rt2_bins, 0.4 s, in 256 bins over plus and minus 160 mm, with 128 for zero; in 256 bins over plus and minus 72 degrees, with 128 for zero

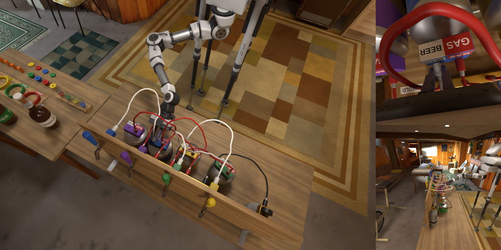R 908 -34 217, 84 -1 -55, 0 100 -1, 16. Base. Camera 1187 250 1085, -44 -17 -88, -45 89 5

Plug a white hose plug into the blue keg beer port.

0 128 128 129 128 127 128 190 128 128 128
